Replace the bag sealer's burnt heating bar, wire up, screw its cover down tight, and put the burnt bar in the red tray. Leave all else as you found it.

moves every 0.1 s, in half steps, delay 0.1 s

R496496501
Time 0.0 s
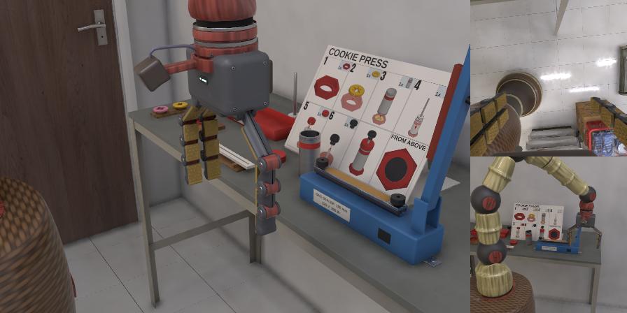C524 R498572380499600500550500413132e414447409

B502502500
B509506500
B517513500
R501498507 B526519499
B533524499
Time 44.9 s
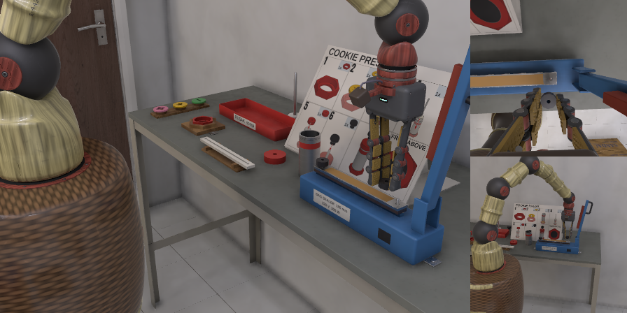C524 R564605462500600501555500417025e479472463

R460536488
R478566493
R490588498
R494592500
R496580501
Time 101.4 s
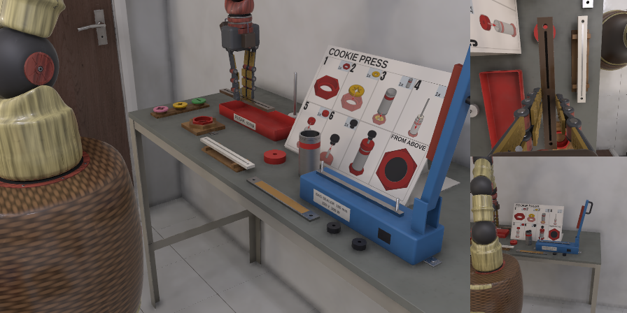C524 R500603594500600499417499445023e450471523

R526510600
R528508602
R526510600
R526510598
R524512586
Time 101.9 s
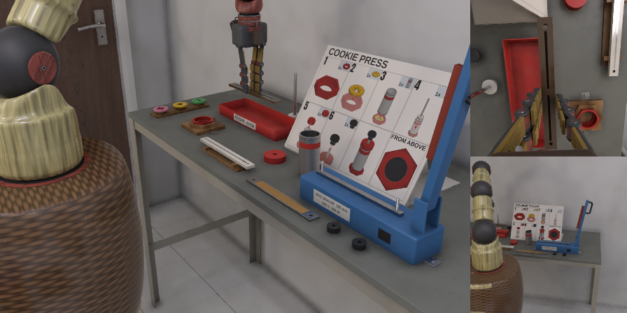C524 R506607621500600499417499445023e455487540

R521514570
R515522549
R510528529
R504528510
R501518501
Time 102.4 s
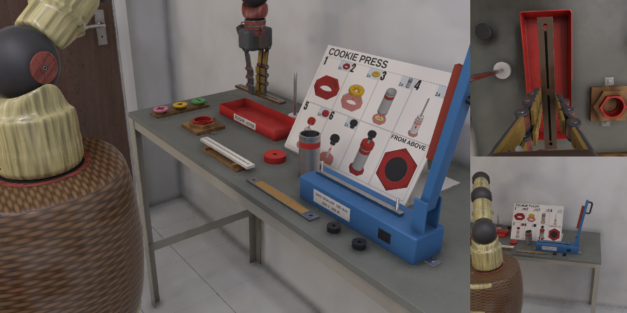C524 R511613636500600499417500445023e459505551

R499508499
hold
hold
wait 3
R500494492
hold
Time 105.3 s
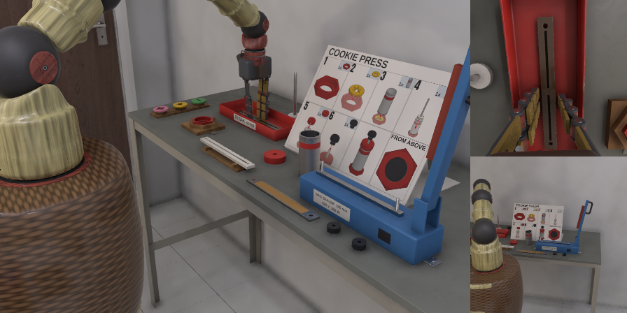C524 R510634635500600500417500445032e461516555

R497484497
R497468497
R500450497
R499442496500500500506
R498434491
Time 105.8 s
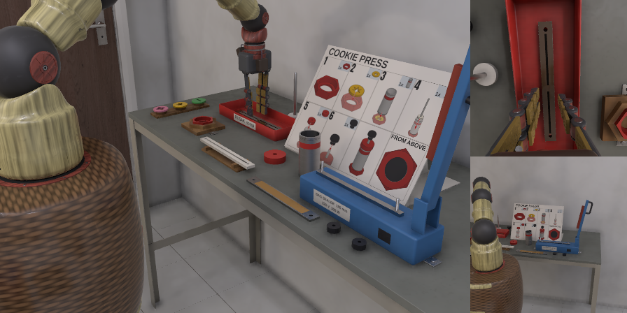C524 R510628635500600500417500445032e461513554

R493434480
R481446452
R470464422
R463482399
R460488393
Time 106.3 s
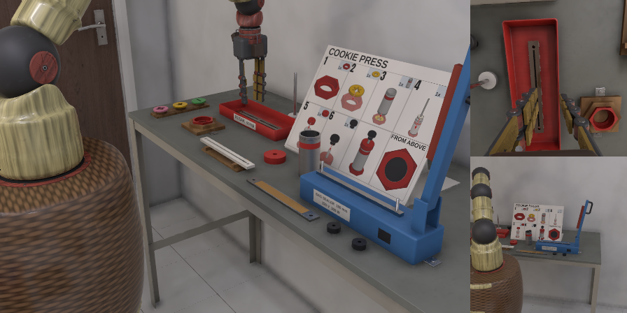C524 R506616624500600500417500445038e457497546

R457494390
R459494392
R459494392
R459494392
R459494392
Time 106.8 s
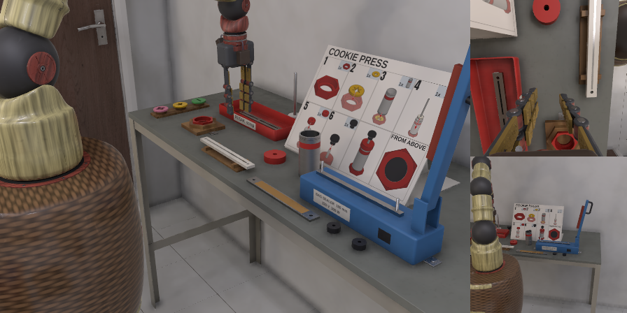C524 R495615596500600501417501445038e451478531

R461494395
R466496409
R473502425
R480516448
R488526465
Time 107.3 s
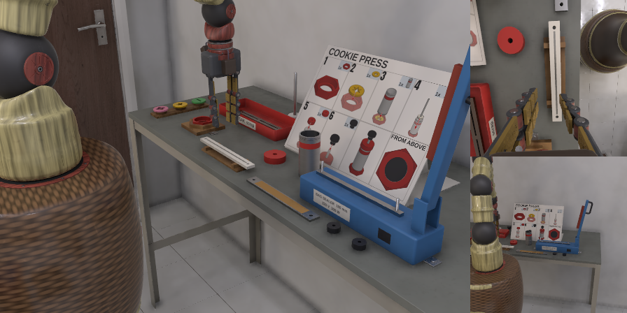C524 R487615573500600500417501445038e445468517

R494528481
R498522491
R499510496
hold
hold
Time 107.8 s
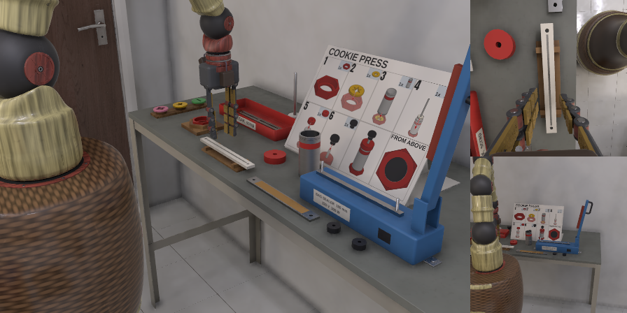C524 R486621570500600500417500445038e446470518

R499504496
R497514494
R497526494
R497532494
R499534496
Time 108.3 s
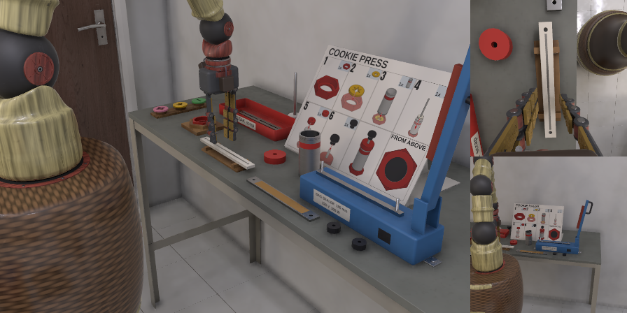C524 R486625569500600499417500445038e447471519

R499528496
R500516497
R500508497
hold
hold
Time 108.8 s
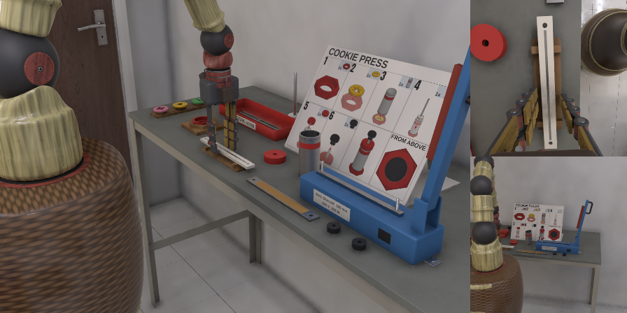C524 R486631569500600500417500445038e450475521

R497496497501500499475
R497498497
hold
hold
hold
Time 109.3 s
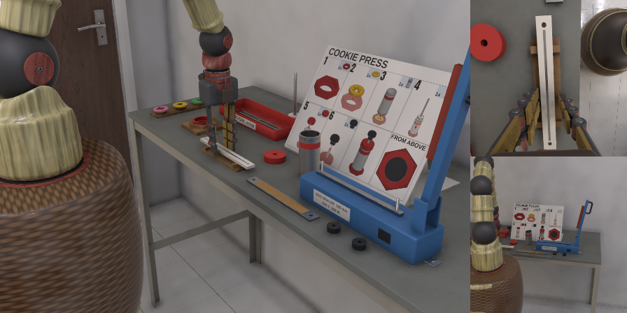C524 R485632569501600500417500445030e450475521

R500496497
hold
hold
hold
hold
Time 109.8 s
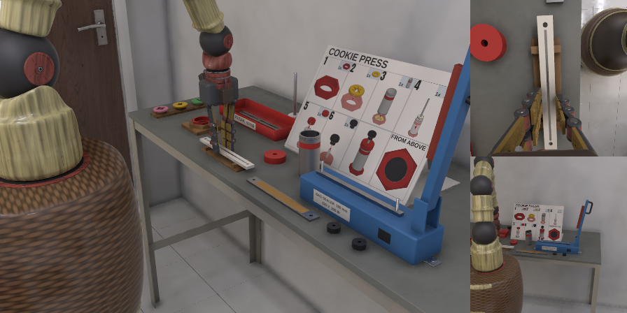C524 R486632569500600500417500445023e450475521

hold
hold
R500484497
R502468496
R512444484
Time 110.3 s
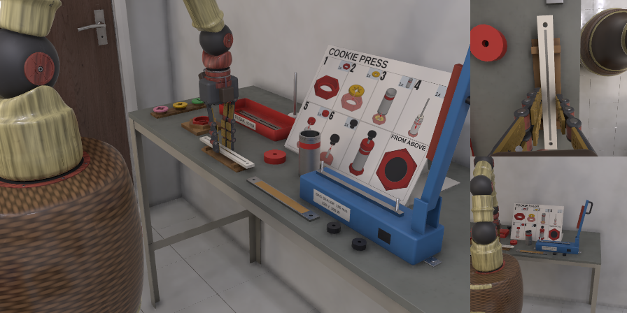C524 R486630569501600500417501445023e449475521

R524428467
R544430444
R559444428499500501500
R566454421
R568454420
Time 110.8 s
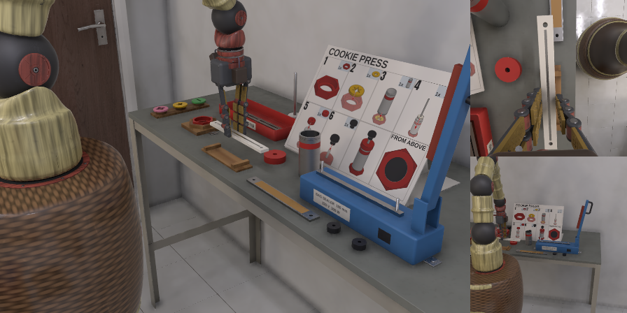C524 R496615557500600501417500445023e448466509

R568452420
R566452418
R568456417
R571462417
R572470416
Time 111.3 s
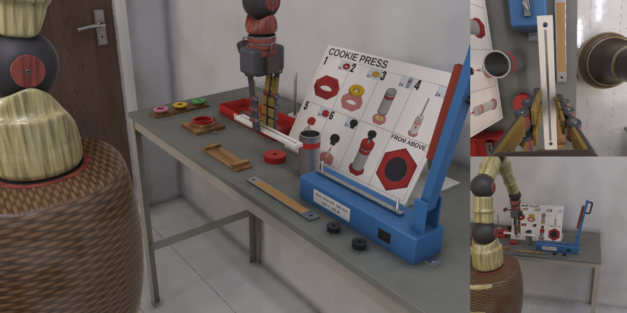C524 R514604537500600501417500445023e452461496

R572478413
R572488413
R574492412
R571496414
R569496418
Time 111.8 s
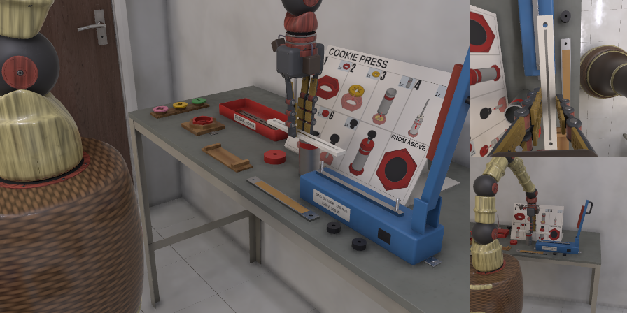C524 R533601515499600501417500445023e459461487

R565502420
R566506421
R563512424
R557516432
R541530450
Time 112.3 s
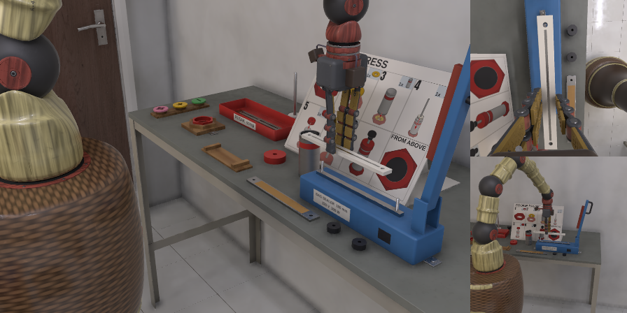C524 R551603496499600501417500445023e470466479

R524540470
R508538488
R499526499
hold
R496500501
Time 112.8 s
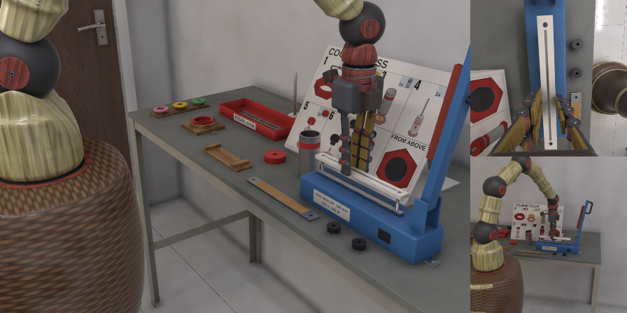C524 R556611490500600500417500445023e477472477

hold
hold
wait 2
R497496503
R497496506
hold
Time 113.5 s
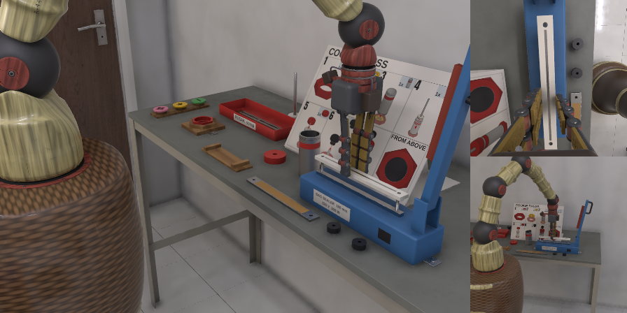C524 R556612490500600500417500445023e477473477

hold
hold
R497498500
R497502500
R497506500
R497506500
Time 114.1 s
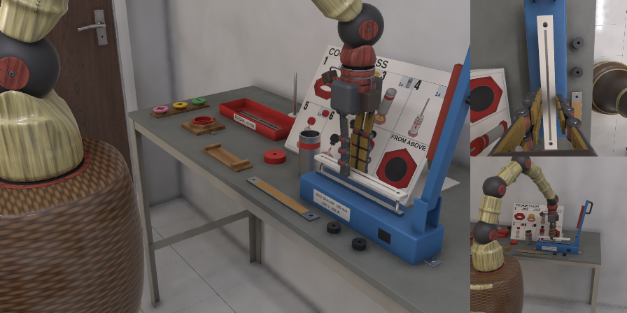C524 R556612491500600500417500445023e478473477

R497506500
R497506500
R497508500
R497508500
R497508500
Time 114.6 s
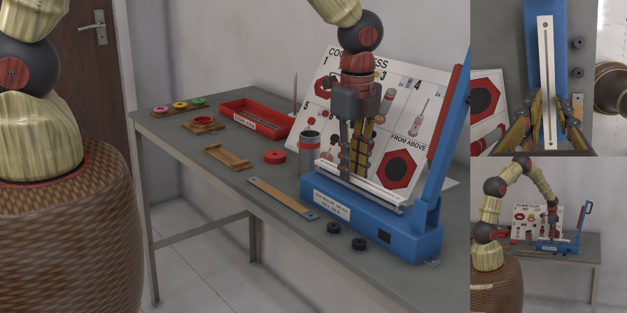C524 R556615491500600500417500445023e479474477

R499506501
R499506501
R497508500
R497508500
R497508500
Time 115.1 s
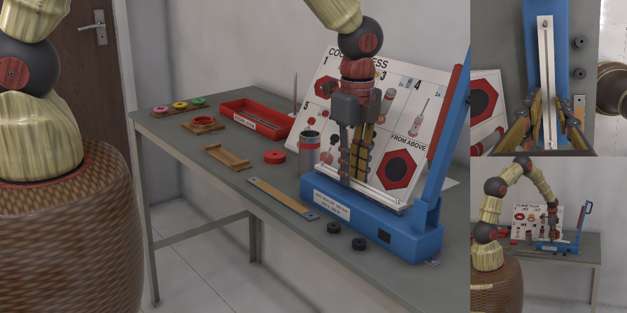C524 R556618491500600500417500445023e480476477

R497504500
hold
hold
R497500500500500500515
hold
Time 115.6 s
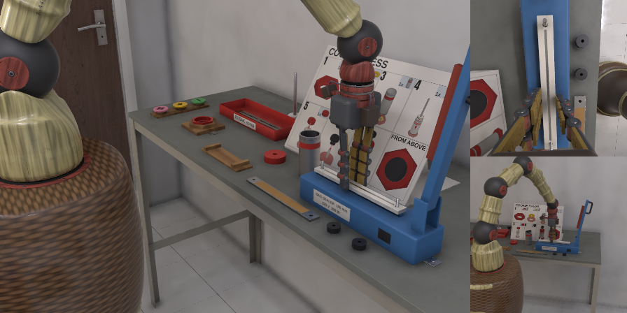C524 R556619491500600500417500445023e481477477

hold
hold
hold
hold
hold
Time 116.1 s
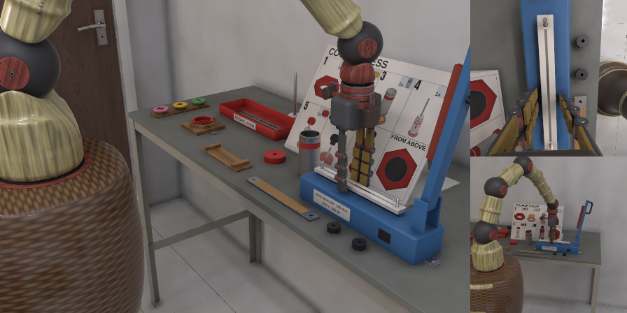C524 R556620491500600500417500445038e481477477

hold
R497486500
R496472501
R491448505
R478436512
R456440526
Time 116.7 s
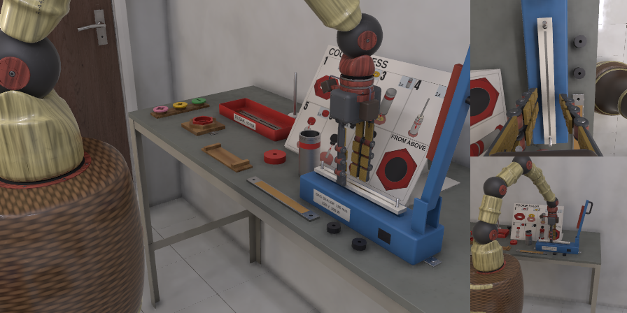C524 R555615491500600501417500445038e478474477

R431460540
R417480551
R411492554
R411498554
R412498552
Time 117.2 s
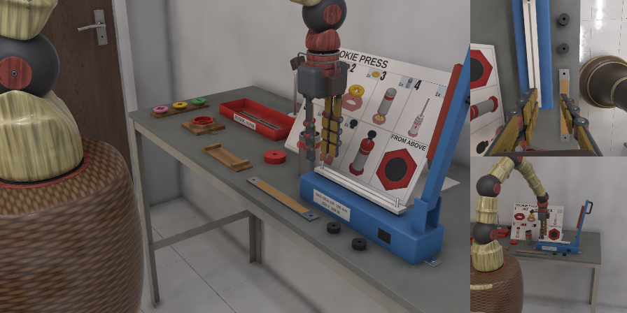C524 R538606501501600500417501445038e464464481

R418508547
R430522539
R452548527
R474566516
R488568505
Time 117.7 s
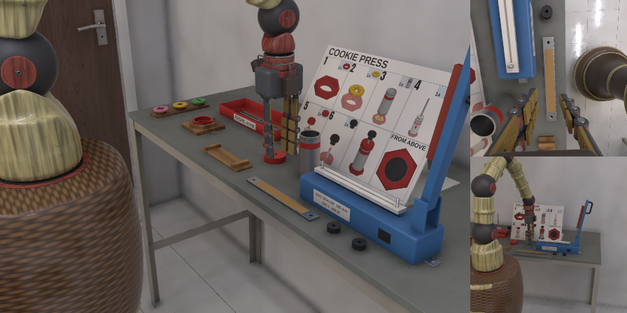C524 R519611512501600500417501445038e457462486

R496558498
R497538497
R497520497
R499506499
hold
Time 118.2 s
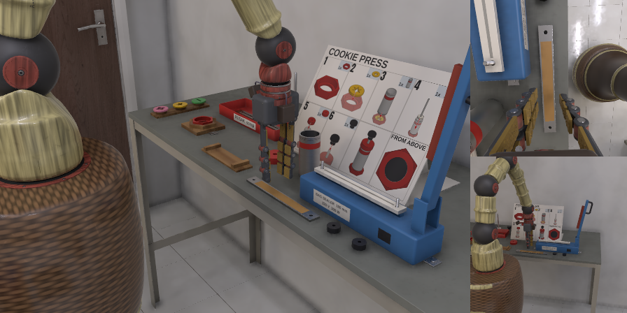C524 R518625512500600500417500445038e464469489

hold
hold
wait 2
R500496497
hold
hold
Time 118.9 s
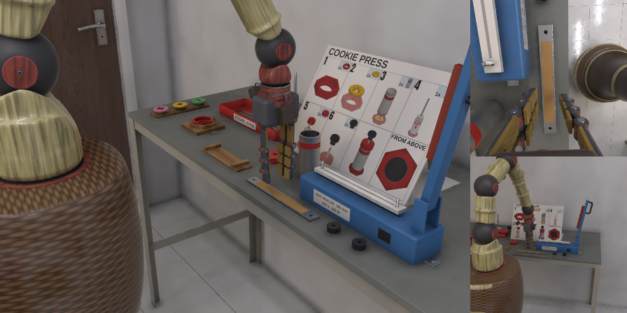C524 R518625512500600500417500445038e464469489

hold
R499512499
R499526499
R499538499
R499542499
R497534497
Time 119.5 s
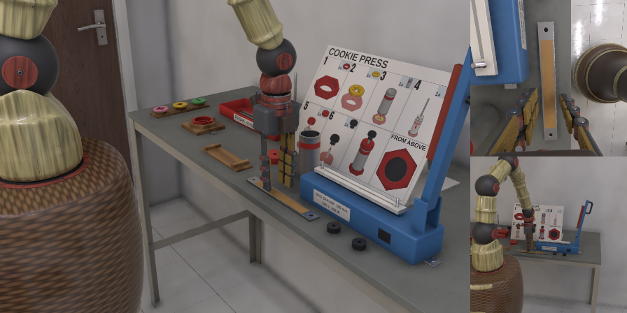C524 R518631512500600500417500445038e467472490

R499518499
R500504500
hold
hold
R499498499500500500479
hold
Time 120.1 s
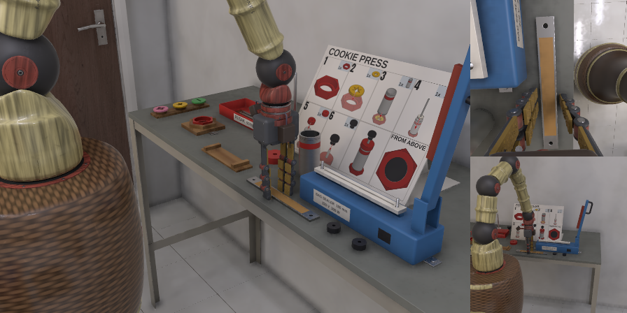C524 R518636512500600500417500445038e470475492

hold
hold
hold
hold
hold
hold
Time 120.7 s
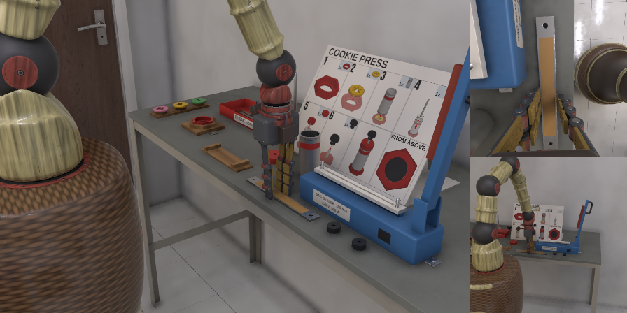C524 R518636512500600500417500445027e470476492

hold
hold
hold
hold
R499484499
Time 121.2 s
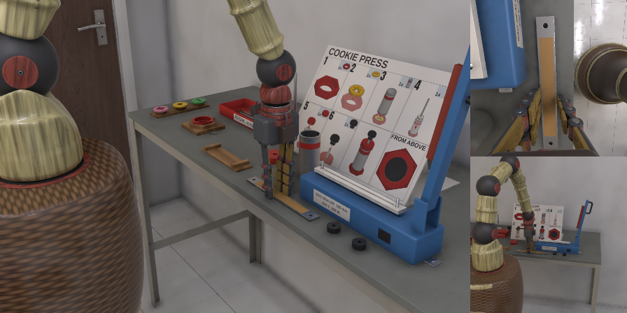C524 R518636512500600500417500445027e470476492

R499466499
R499436499
R499412499
R502396496
R509392492
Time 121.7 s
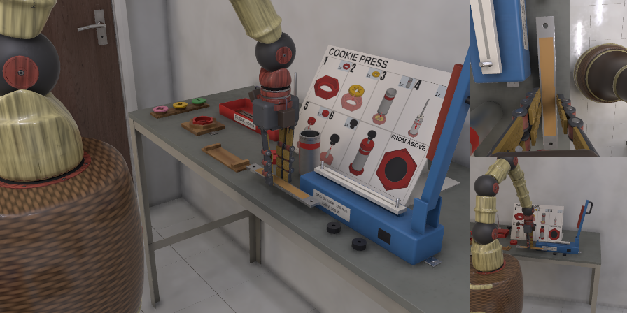C524 R518625512500600500417501445027e463468489

R535410476
R563436459
R585466445
R595484441
R595492438
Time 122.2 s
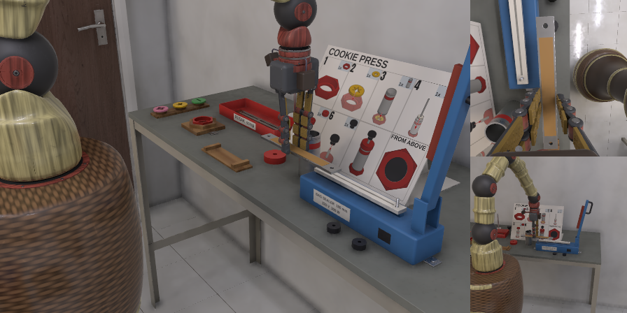C524 R530605506499600501417500445027e460462482

R589492441
R578494449
R562502458
R542518472
R526530484
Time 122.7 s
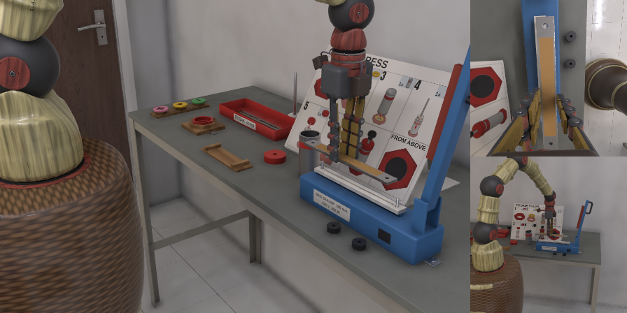C524 R552605492499600501417500445027e473468477

R510532493
R501524499
hold
R496500501
hold
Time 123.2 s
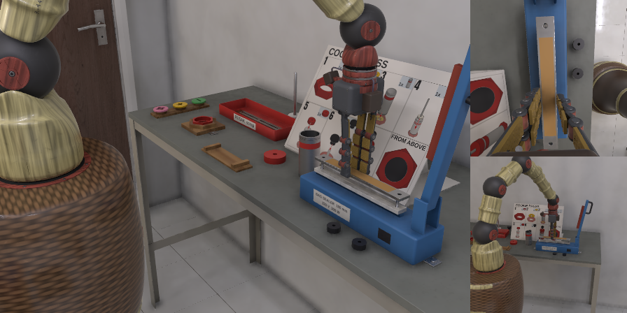C524 R556612490500600500417500445027e478473477

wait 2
R497496500
R496496501
hold
R496496501
hold
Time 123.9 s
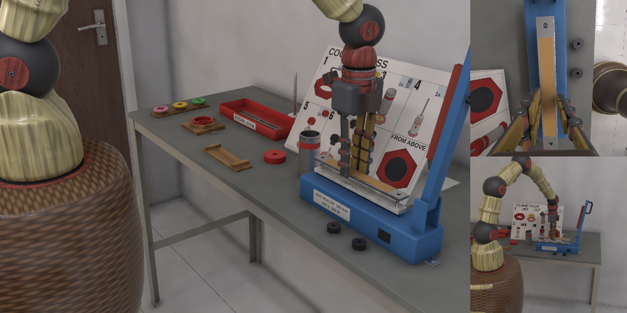C524 R556612490500600500417500445027e478473477

hold
R497498500
R496502501
R497506503
R499508501
R499508501
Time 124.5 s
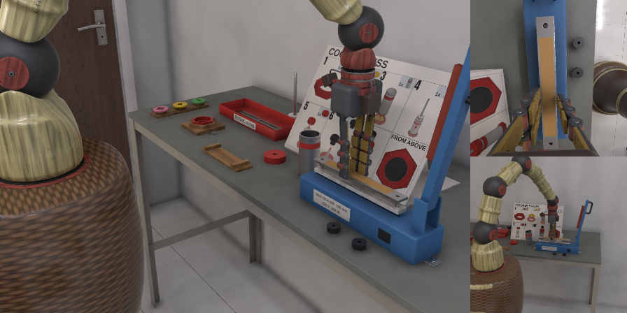C524 R556613490500600500417500445027e478474477

R497508500
R497506500
R497506500
R497506500
R497508500
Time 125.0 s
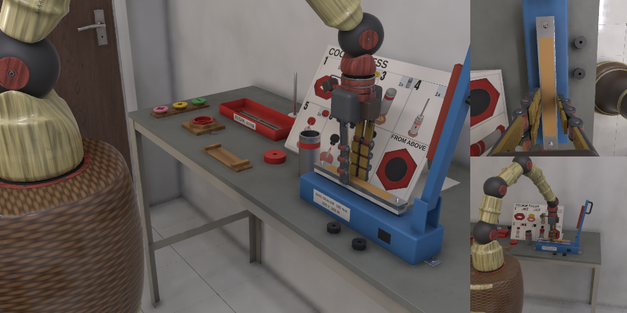C524 R556616490500600500417500445027e479475477

R497504500
R497500500
hold
hold
R497500500499500499511
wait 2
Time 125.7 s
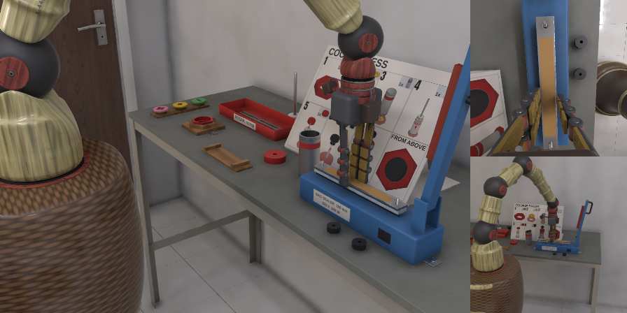C524 R556617490500600500417500445027e480476477

hold
hold
hold
hold
hold
R499484501500496500500
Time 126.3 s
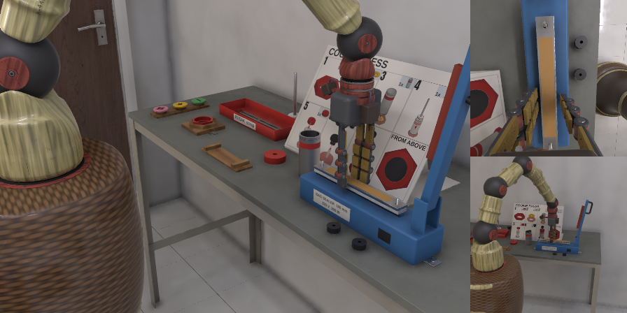C524 R556618490500600500417500445038e480476477

R499470501500492500500
R496456501500480500500
R490452498500468500500
R487456498500462500500
R486464496500460500500
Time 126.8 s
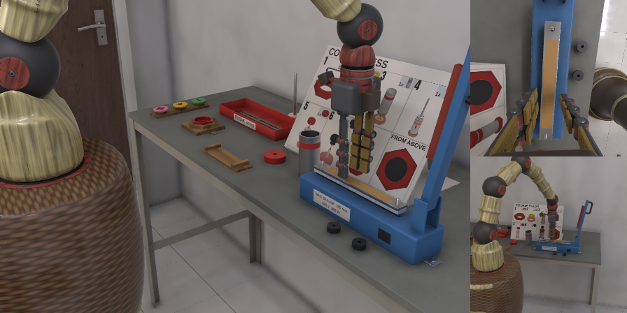C524 R555611490500600500425500434038e477472477

R480474496499460501500
R476482495499462501500
R473488494500462500500
R472494490500462500500
R474496489500460500500
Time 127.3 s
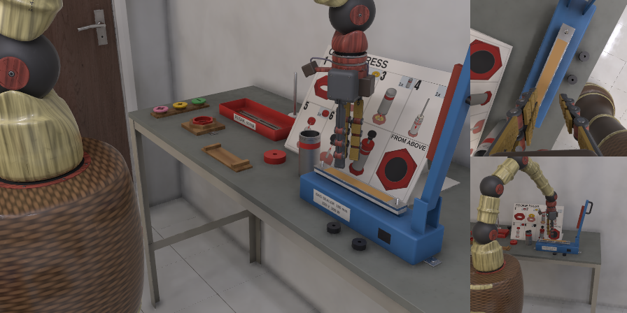C524 R550605489500600500453500412038e471467476

R475498487500460500500
R479498486500462500500
R482496484499462501500
R484498482499462501500
R488496481500460500500
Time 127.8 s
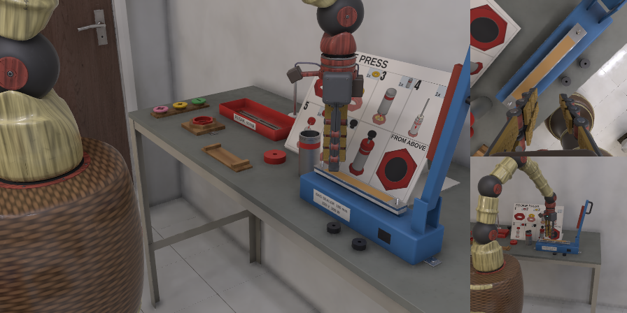C524 R545605485500600500486500401038e468465474

R493496477500460500500
R496496474500462500500
R497498473500462500500
R500500473500462500500
R500510473499462499500
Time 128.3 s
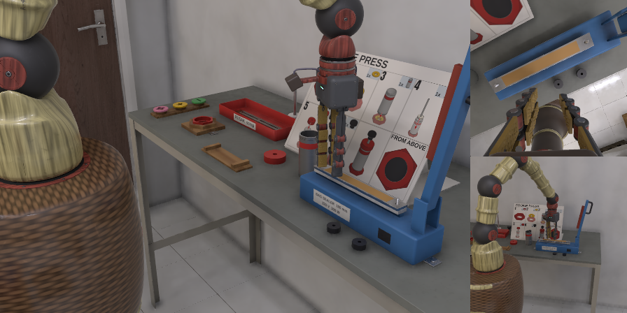C524 R544605479500600501521501402038e467464471

R498526474499462499500
R498552480499466501500
R501574489499474501500
R499578496500482500500
R499566499500490497500
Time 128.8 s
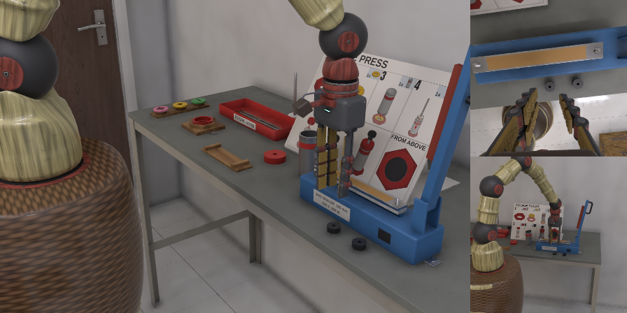C524 R544616474499600500550501414038e473470469

R496544501500494497500
R494526503
hold
R497500500
hold
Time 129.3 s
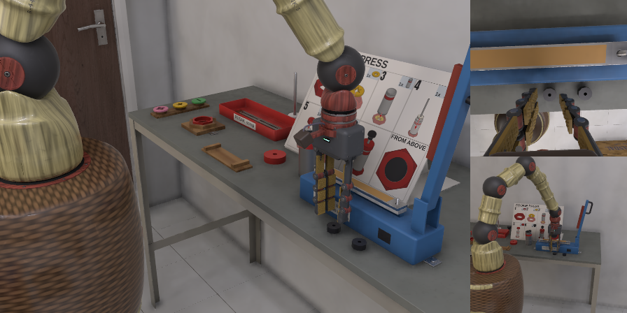C524 R544627474500600500555500417038e479476469

hold
R499506499
R499516499
R499528499
R500528500
